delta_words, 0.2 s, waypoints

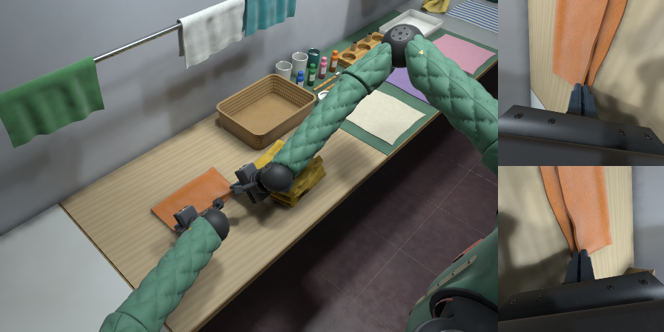R -27 1000 885, -57 71 42, -50 -70 51, 2. L -181 999 730, -50 71 49, 50 70 -50, 3. Base. Camera 1027, 1 71 70, 100 -2 0

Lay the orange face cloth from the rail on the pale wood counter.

R up 2 near 1 tipaway 2 cw 3 tipright 2 close 2 L up 2 near 1 tipaway 0 close 3 B500500500
